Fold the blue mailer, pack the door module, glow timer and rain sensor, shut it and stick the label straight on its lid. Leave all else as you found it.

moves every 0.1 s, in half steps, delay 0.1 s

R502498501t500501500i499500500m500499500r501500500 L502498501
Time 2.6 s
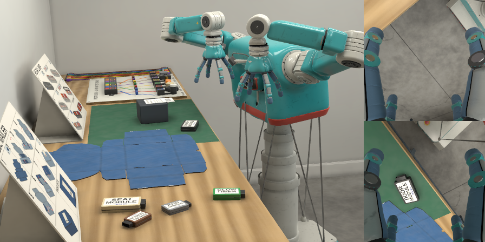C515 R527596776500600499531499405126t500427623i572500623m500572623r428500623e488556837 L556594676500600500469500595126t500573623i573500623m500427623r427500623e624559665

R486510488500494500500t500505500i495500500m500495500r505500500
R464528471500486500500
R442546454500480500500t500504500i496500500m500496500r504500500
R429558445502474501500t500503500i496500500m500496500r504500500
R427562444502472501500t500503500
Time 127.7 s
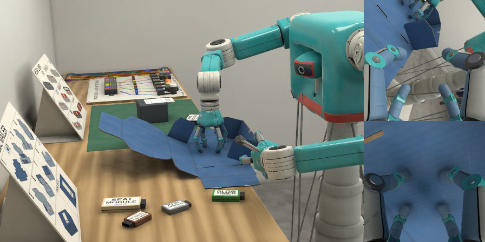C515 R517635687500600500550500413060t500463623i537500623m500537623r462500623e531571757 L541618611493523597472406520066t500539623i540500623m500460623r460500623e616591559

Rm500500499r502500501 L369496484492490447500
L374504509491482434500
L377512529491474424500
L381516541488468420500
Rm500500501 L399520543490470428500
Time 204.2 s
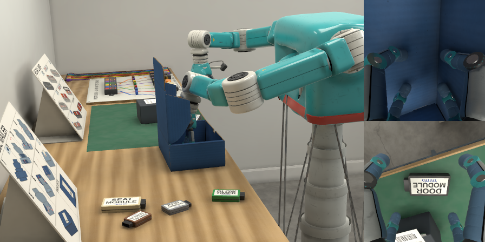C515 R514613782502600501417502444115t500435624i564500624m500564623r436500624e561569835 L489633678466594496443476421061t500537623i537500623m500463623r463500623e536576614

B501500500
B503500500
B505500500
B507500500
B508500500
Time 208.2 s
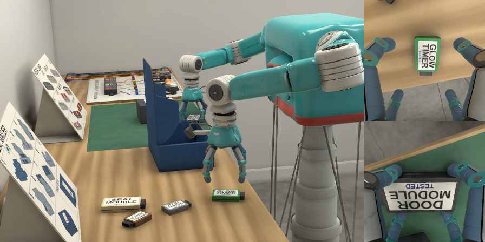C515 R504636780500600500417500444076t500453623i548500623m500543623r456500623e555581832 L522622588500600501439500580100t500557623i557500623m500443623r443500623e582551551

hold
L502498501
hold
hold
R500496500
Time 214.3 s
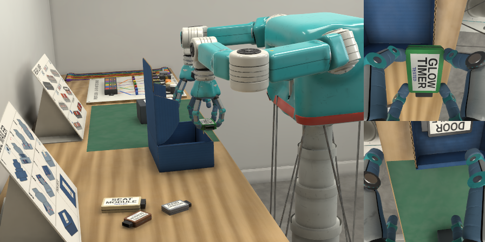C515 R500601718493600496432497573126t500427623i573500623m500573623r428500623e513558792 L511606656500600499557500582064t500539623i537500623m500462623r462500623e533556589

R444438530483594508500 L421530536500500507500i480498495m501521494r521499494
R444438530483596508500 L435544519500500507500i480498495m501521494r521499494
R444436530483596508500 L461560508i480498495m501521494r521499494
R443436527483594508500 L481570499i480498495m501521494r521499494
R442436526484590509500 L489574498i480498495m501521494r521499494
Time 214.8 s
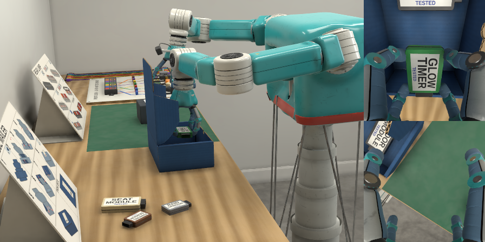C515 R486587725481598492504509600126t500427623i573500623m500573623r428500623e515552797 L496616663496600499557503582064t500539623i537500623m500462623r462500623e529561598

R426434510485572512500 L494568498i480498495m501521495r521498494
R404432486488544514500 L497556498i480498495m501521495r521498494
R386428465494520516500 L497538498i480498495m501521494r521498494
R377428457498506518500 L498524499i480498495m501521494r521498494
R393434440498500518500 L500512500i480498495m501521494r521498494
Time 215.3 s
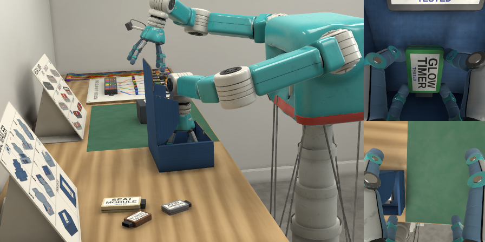C515 R463569725467594494553524582126t500427623i573500623m500573623r428500623e512544789 L493633663495600499557503582064t500539623i537500623m500462623r462500623e530570600

R424450423498498513500 Li480498495m501521494r521498494
R464468399499498509500 Li480498495m501521494r521498494
R502484379 Li480498495m501521495r521498494
R523494379 Li480498495m501521495r521498494
R525498391 Li480498495m502521494r521498494
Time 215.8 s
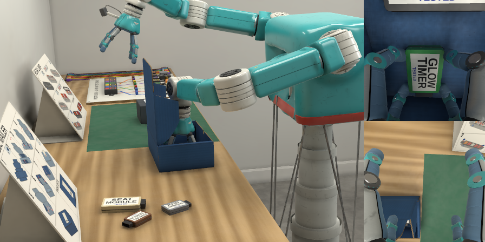C515 R446558702459591492551529581126t500427623i573500623m500573623r428500623e509535760 L493635663495600499557503582064t500539623i537500623m500462623r462500623e530571600

R518498426 Li480498495m502521494r521498494
R509498468 Li480498495m502521494r521498494
Li480498495m502521494r521498494
Li480498495m502521495r521498494
R503496499 Lt500487497i481498495m502520495r520498495
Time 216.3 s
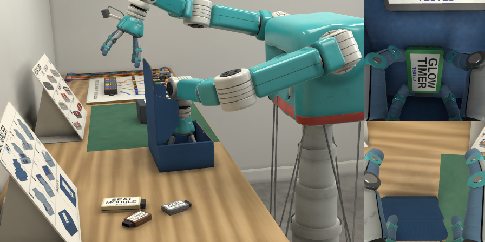C515 R450558686459591493550530581126t500427623i573500623m500573623r428500623e512533746 L493635663495600499557503582064t500539623i537500623m500462623r462500623e530571600

Lt500494499i491499498m501510498r510499498
Lt500501500i500500501m500500501r500500501
Lt500502500i502500500m500498500r498500500
Lt500503500i502500500m500498500r497500500
Lt500503500i503500500m500497500r497500500
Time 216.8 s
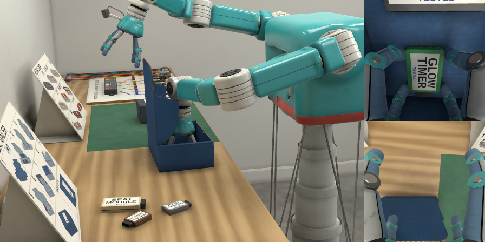C515 R450558686459591492550530581126t500427623i573500623m500573623r428500623e512533746 L493635663495600500557503582068t500541623i539500623m500459624r460500624e530571600

Lt500509500i510500500m500491500r491500500
Lt500513500i515500499m500486499r486500499
Lt500509500i511500499m500490499r489500499
Lt500504500i506500500
Lr498500500
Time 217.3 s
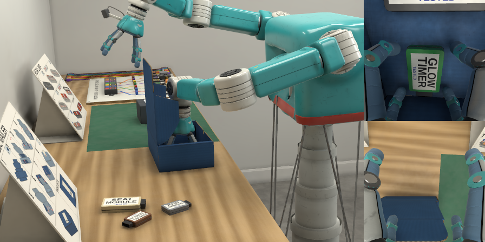C515 R450558686459591492550530581126t500427623i573500623m500573623r428500623e512533746 L493635663495600500557503582091t500553623i551500623m500448623r449500623e530571600

hold
hold
hold
hold
L502492501
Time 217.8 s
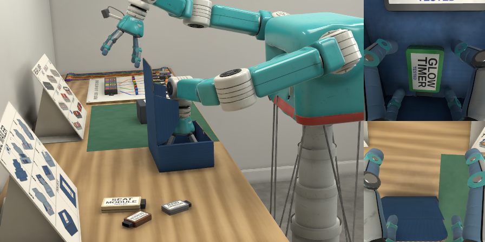C515 R450558686459591492550530581126t500427623i573500623m500573623r428500623e512533746 L493635663495600500557503582093t500553623i553500623m500447623r447500623e530571600

L502484501
L503458502
L507426504
L510404507
L514398507
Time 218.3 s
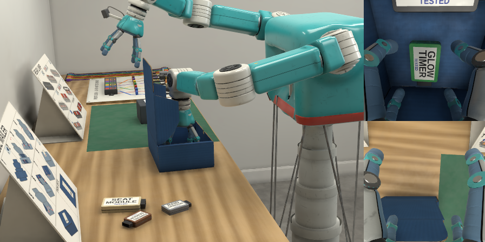C515 R450558686459591492550530581126t500427623i573500623m500573623r428500623e512533746 L494627663495600500557503582093t500553623i553500623m500447623r447500623e530567599

L537410503
L572434497
L587458481
L585472459
L565486428500496500500
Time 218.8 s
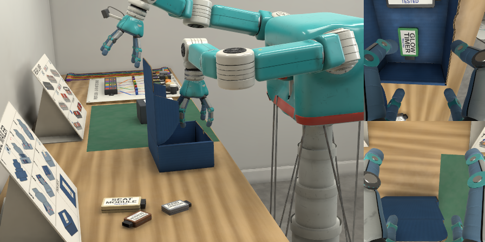C515 R450558686459591492550530581126t500427623i573500623m500573623r428500623e512533746 L507607662495600499557504582093t500553623i553500623m500447623r447500623e531556593

L541498395501492498500
L523506376501474496500
L513508369501446496500
L505512371503424495500
L499514372503412495500e589484432
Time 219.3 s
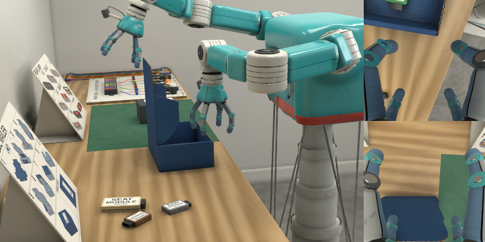C515 R450558686459591492550530581126t500427623i573500623m500573623r428500623e512533746 L517607631497600499531502595093t500553623i553500623m500447623r447500623e554554565

L483518378503410495500e574484451
L460522387501410498500
L444528390499408497500
L435532392500406500500
L434532393499408502500
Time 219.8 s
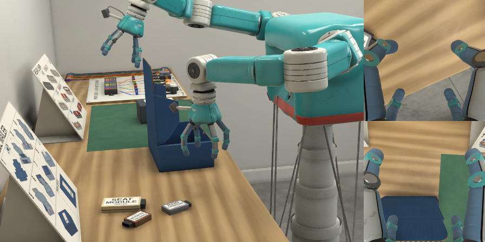C515 R450558686459591492550530581126t500427623i573500623m500573623r428500623e512533746 L509613603501600501456500590093t500553623i553500623m500447623r447500623e566553557

L436530395499410502500
L437528403500414500500
L446524416500426500500
L464516442497448501500
L485504476
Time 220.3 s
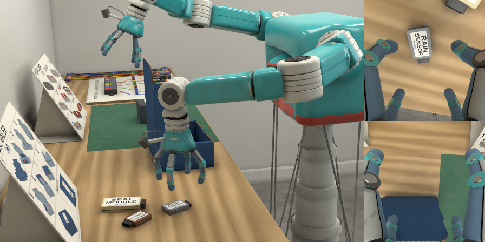C515 R449558686459591492550530581126t500427623i573500623m500573623r428500623e512533746 L491622574501600501403501525093t500553623i553500623m500447623r447500623e561559560

L499498497499496502500
hold
Lt500498500m500502501r501500500
L501508503t500494500i496500500m500506501r505500500
L502528508500502500500
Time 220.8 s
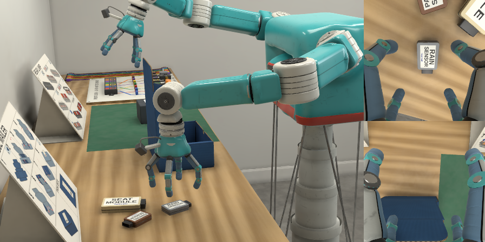C515 R450558686459591492550530581126t500427623i573500623m500573623r428500623e512533746 L490623573500600500402500520092t500553623i553500623m500447623r447500623e561559560

L502544511i496500500m500505500r505500500
L502550508500502500500i495500500m500504500r505500500
L502542504i495500500m500505500r505500500
L503532502t500504500i495500500m500505500r505500500
L502518501i495500500m500505500r505500500
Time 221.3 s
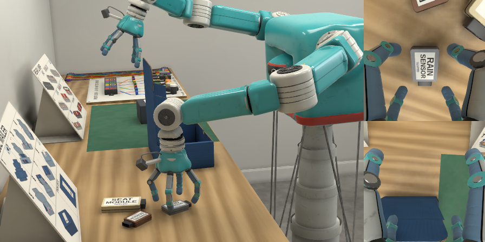C515 R450558686459591492550530581126t500427623i573500623m500573623r428500623e512533746 L490634575501600500402501521080t500547623i547500623m500454623r454500623e560564561

L501508498i495500500m500505500r505500500
Li495500500m500505500r505500500
Li495500500m500505500r505500500
L502496501i495500500m500505500r505500500
Li495500500m500506500r505500500
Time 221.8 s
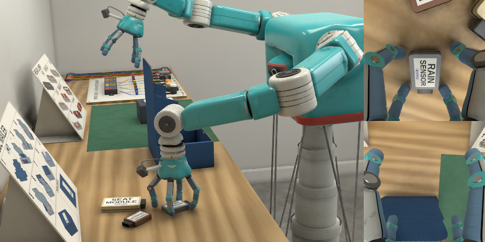C515 R450558686459591492550530581126t500427623i573500623m500573623r428500623e512533746 L490637574500600500402500521077t500551623i541500623m500461623r460500623e559566562

L502496501i495500500m500506500r505500500
Li495500500m500506500r505500500
Li494500500m500500499r499500500
Li494500500r499500500
Li494500500
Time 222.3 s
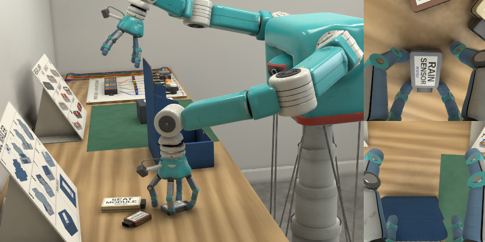C515 R450558686459591492550530581126t500427623i573500623m500573623r428500623e512533746 L490637575500600500402500521072t500551623i534500623m500466624r464500623e559566562

Li494500500r501500500
Li494500500
Li494500500
Li494500500
Li494500500
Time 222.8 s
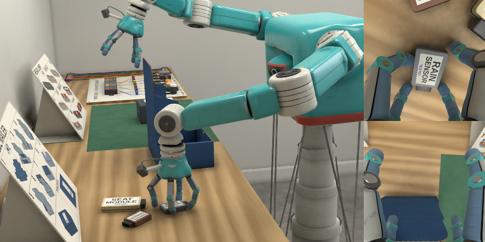C515 R450558686459591492550530581126t500427623i573500623m500573623r428500623e512533746 L490636574500600500402500521073t500551623i526500624m500465623r463500623e559566562

Li493500499
Lt500497500i496500498m500501500r503500499
Lt500492500i492500496m500507499r509500498
Lt500487499i486500493m500515496r516500495
Lt500485498i482500491m500520494r521500493
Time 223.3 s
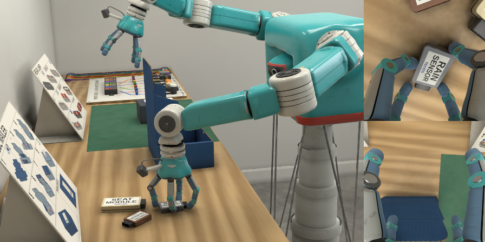C515 R450558686459591492550530581126t500427623i573500623m500573623r428500623e512533746 L490636574500600500402500521065t500547623i519500622m500468622r466500623e559566562

Li485500492m500514495r518500494
Lt500493499i498500498m500503499r509500498
Lt500500501i518500502m500488502r494500501
Lt500503500i529500502m500480502r486500501
Lt500504500i529500501m500479501r485500500
